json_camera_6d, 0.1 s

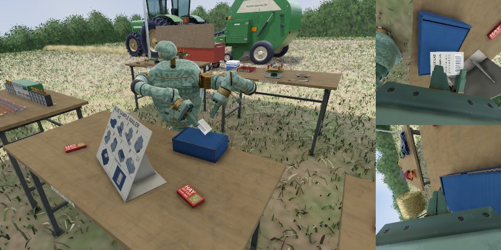R 40 -3 1071, 62 73 -28, -47 64 61, 0. L 128 -49 1123, -42 87 25, -48 2 -88, 0. Base. Camera 623, -4 -91 -42
{"right": {"position": [0.040, -0.003, 1.071], "rotation": [-0.624, 0.244, -0.742, -0.473, 0.638, 0.607], "gripper": 0.000}, "left": {"position": [0.128, -0.049, 1.123], "rotation": [0.772, 0.487, -0.409, -0.478, 0.019, -0.878], "gripper": 0.000}, "base": [0.000, 0.000, 0.000]}

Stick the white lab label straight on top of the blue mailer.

{"right": {"position": [0.040, -0.003, 1.071], "rotation": [-0.624, 0.244, -0.742, -0.473, 0.638, 0.607], "gripper": 0.000}, "left": {"position": [0.128, -0.049, 1.123], "rotation": [0.772, 0.487, -0.409, -0.478, 0.019, -0.878], "gripper": 0.000}, "base": [-0.004, 0.001, -0.009]}
